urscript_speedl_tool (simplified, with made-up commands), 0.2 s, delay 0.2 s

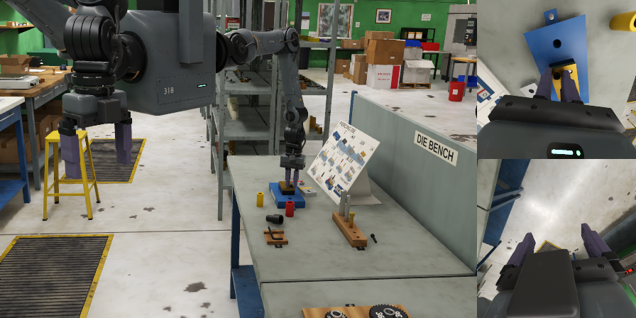R -233 250 773, 0 100 0, -61 0 -79, 94. L 234 655 1812, 0 100 0, -94 0 33, 21. Base. Camera 730, 1 29 96, 100 -3 0

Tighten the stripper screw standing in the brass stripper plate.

right: speedl(in_tool([0.000, 0.000, 0.000, 0.00, 0.00, 0.00]), a=5)
right: rq_move(0)
left: speedl(in_tool([0.000, 0.000, 0.000, 0.00, 0.00, -1.50]), a=5)
left: rq_move(198)
set_base([0.000, 0.000, 0.00])
